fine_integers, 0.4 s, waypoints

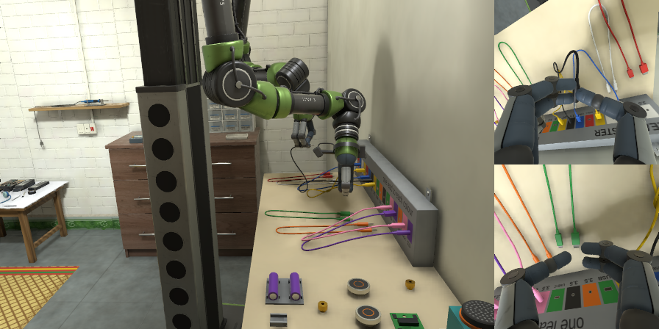R 368 -80 861, 0 1 -100, 4 100 1, 13, tips 0 -16 129, 12 14 131, -12 15 131. L 253 117 940, 4 -10 -99, 35 93 -8, 0, tips 0 7 125, 12 -9 130, -12 -10 130. Base. Camera 321 -1067 1225, -21 94 -27, 98 20 -5
36759,-8015,86108,673,31368,83,1301,0,-1563,12932,1152,1434,13061,-1151,1462,13083,25251,11667,94007,5506,30271,-1461,0,0,727,12523,1151,-914,13030,-1152,-973,13017,0,0,0

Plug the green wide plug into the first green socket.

36603,-8162,85773,931,31374,-93,1292,0,-1563,12924,1151,1501,13051,-1151,1494,13082,25226,11647,94015,5506,30273,-1469,0,0,-955,11295,1151,793,11902,-1152,690,11984,11,-4,-2
